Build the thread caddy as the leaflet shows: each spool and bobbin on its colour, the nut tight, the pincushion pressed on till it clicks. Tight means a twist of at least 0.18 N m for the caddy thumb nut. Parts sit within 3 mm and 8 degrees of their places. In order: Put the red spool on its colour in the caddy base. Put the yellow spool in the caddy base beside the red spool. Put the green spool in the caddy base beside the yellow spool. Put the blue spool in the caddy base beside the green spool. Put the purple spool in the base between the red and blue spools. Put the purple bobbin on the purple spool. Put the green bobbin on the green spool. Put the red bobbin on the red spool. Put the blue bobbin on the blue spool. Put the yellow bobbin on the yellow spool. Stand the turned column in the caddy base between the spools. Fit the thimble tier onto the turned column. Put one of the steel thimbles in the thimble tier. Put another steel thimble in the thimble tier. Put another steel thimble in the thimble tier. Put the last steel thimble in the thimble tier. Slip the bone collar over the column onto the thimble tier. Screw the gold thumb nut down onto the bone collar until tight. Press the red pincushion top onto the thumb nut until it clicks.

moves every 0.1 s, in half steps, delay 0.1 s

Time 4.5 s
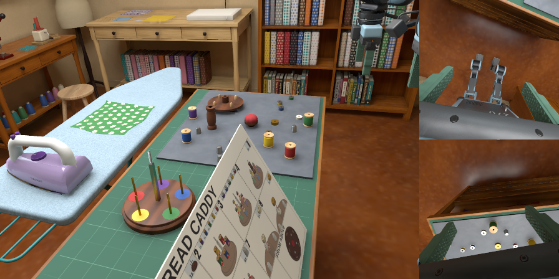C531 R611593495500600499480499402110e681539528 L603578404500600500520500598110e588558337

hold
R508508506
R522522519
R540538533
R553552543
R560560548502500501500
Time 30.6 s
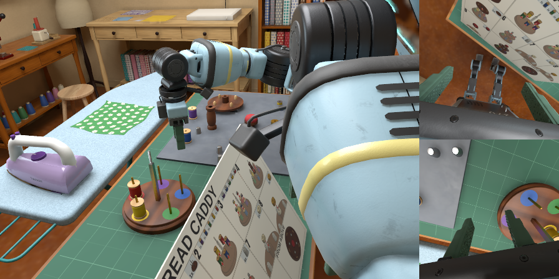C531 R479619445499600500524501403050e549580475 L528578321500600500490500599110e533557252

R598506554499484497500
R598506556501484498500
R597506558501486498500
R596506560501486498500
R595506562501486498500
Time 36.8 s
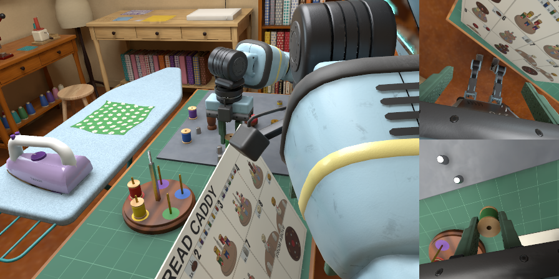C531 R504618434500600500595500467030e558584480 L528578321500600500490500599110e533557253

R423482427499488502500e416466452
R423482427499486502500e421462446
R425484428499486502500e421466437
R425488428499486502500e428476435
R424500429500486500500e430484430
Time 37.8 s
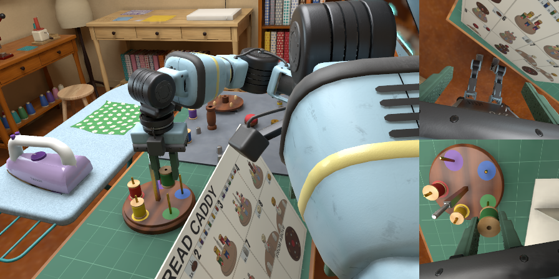C531 R469618400500600500599500488030e525575451 L528578321500600500490500599110e533557252

hold
hold
R502512501
R500524500502498501500
R500524500
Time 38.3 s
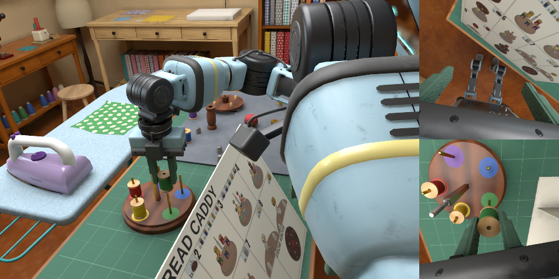C531 R468620400500600500599500488030e525576451 L528578321500600500490500599110e533557252

R501518498500500500500
R500520500
R500528500
R500540500
R500548500
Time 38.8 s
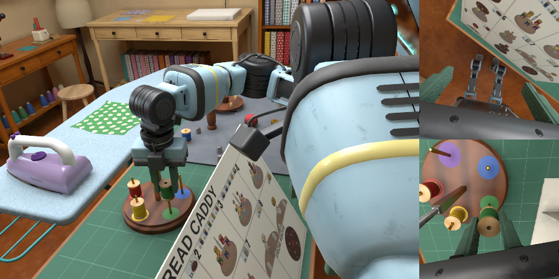C531 R468627400500600500599500489030e525578452 L528578321500600500490500599110e533557252

R500544500e497524503
R500538500
R500528500
R500520500
R500510500
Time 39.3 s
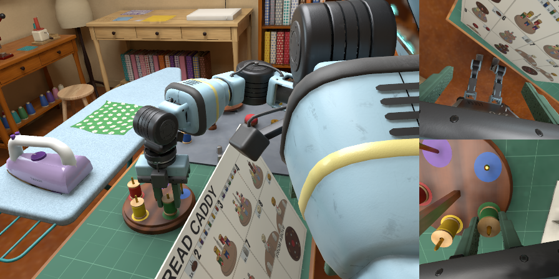C531 R469637400500600500599500489030e525583453 L528578321500600500490500599110e533557252

hold
hold
R500502500500500500514
hold
hold
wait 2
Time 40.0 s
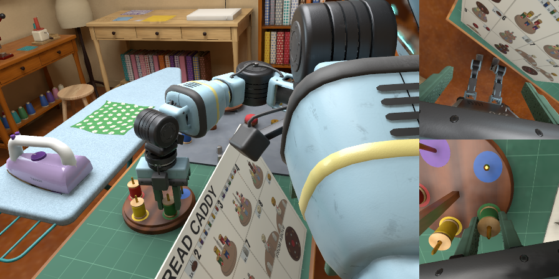C531 R469638400500600500599500489044e525583453 L528578321500600500490500599110e533557252

hold
hold
R500482500
R502462501
R507444503500498500500
R515438511498494499506
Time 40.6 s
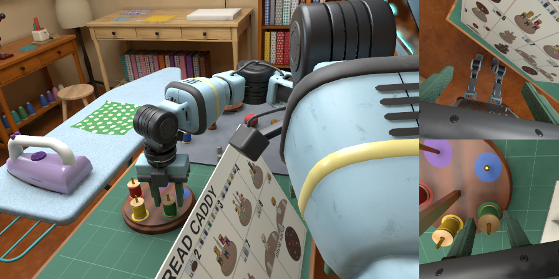C531 R469633400500600500599500489044e525579453 L528578321500600500490500599110e533557252

R524442526500490500500e524488526
R530454546500486500500e532492536
R528474571500482500500e543500547
R520490589500480500500
R510504601501480498500
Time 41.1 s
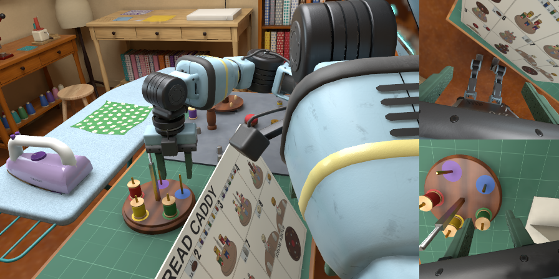C531 R475621413499600500600501502050e535578464 L528578321500600500490500599110e533557252

R504510605501482498500
R500514605500484500500
R498514604500484500500e536522531
R498514604500482500500
R496514603500482500500
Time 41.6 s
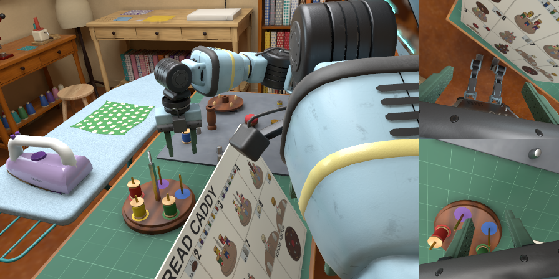C531 R475624441500600499598500519050e546582473 L528577321500600500490500599110e533557252

R496512603502484501500
R493510604502484501500
R493512604502484501500
R494514602500484500500e503512503
R494518602500484500500
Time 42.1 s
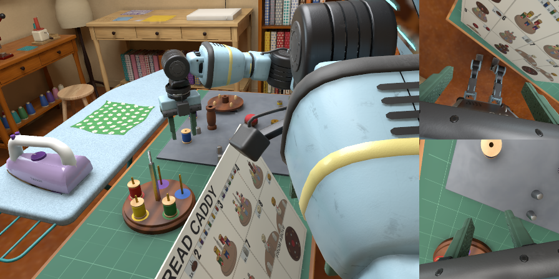C531 R474627470500600499594500534050e550584476 L528578321500600500490500599110e533557252

R496520599502484501500
R497518577502486501500
R496520553502490501500
R497514527
hold
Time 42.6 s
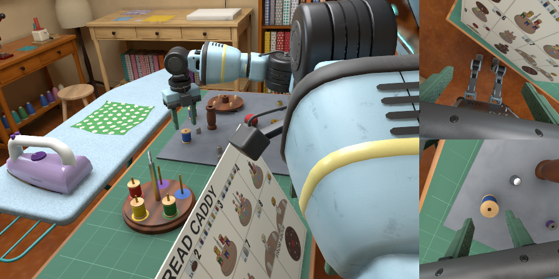C531 R473632491500600499589500545050e547585474 L528578321500600500490500599110e533557252

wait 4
R498500499
hold
hold
hold
R501516498
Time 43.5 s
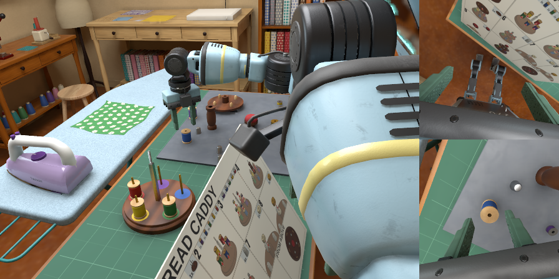C531 R472633491500600500589500545050e547585474 L528578321500600500490500599110e533557252

R501532498
R500538500
R500534500
R500526500
R500518500
